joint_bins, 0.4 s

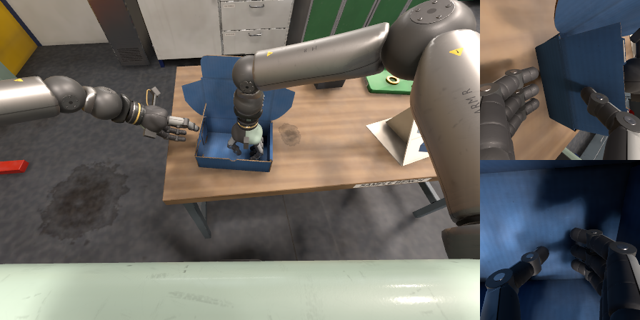R joints 98 9 -117 89 -63 8 -96, 525 -23 21, 1 1 -100, -7 -100 -1, 27, tips 0 -24 145, 23 22 147, 0 21 146, -23 21 146. L joints 99 60 -121 106 -24 18 -142, 560 163 97, 22 -69 -69, -31 -72 63, 53, tips 0 36 145, 23 -35 147, 0 -35 147, -23 -35 147. Torso joints 699. Base. Head -1 58. Camera 122 2 612, 53 -1 -85, -1 -100 0

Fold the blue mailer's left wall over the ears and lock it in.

129 128 129 129 127 128 130 67 128 127 128 128 129 127 128 128 128 128 129 128 142 97 124 161 100 51 170 110 128 128 128 128 128 128 128 128 128 128 128 128 127 128 128 128 128 128
